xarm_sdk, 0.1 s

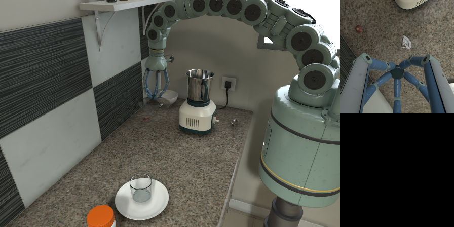R 653 -75 254, 10 -2 -99, -14 99 -3, 23, tips 0 -17 191, 17 -5 191, 11 15 191, -11 15 191, -16 -5 191. Camera 171 865 738, 34 -81 -48, -92 -39 0
arm.set_servo_cartesian([653.0, -75.4, 254.1, -178.3, 5.5, -171.7])
arm.set_gripper_position(106)
arm.move_thumb(0.0, -16.6, 191.2)
arm.move_index(16.5, -5.4, 191.1)
arm.move_middle(10.7, 14.7, 190.8)
arm.move_ring(-10.6, 14.6, 191.0)
arm.move_little(-16.4, -5.3, 191.2)

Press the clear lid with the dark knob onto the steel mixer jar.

arm.set_servo_cartesian([639.4, -86.3, 305.4, -178.4, 4.3, -176.0])
arm.set_gripper_position(38)
arm.move_thumb(0.0, 4.4, 182.5)
arm.move_index(-12.6, 4.4, 177.7)
arm.move_middle(-5.9, -8.7, 178.2)
arm.move_ring(6.1, -9.0, 178.4)
arm.move_little(12.7, 4.4, 177.7)
